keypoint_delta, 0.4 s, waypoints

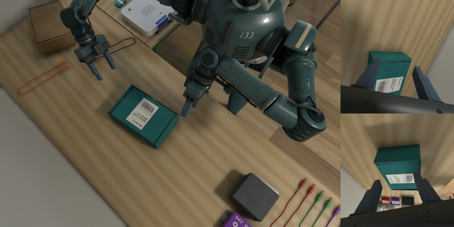R -253 764 472, 31 84 -45, 56 22 80, 60. L 49 752 316, -28 87 -40, -50 -49 -71, 60. Base. Camera 1725, -2 93 37, 100 2 0

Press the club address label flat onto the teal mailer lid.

R499499500500501501500501501 L500500500 B500500500
